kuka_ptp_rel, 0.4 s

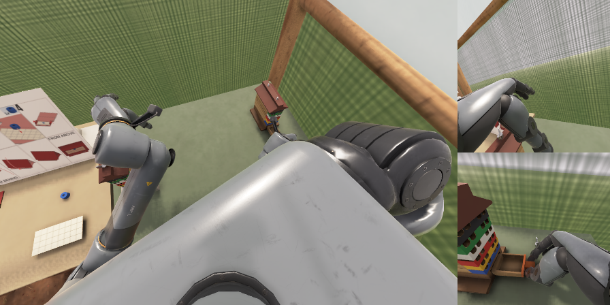R joints -48 14 -10 128 -33 -77 142, 259 -426 27, 49 -14 -86, -46 -88 -13, 2, tips 17 34 124, 25 59 125, 6 45 64, -14 43 57. L joints 16 21 -49 131 -30 -88 79, 507 39 282, 52 -22 -82, -82 -38 -42, 96, tips 17 13 122, 29 -106 123, 6 -107 125, -18 -107 121. Torso joints 710. Base. Camera 100 -34 642, 35 -24 -91, -57 -83 0

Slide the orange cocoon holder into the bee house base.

R: PTP_REL {A1 1.48, A2 -0.09, A3 0.33, A4 -0.56, A5 0.41, A6 -0.71, A7 -0.60}
R: GRIP(0.0)
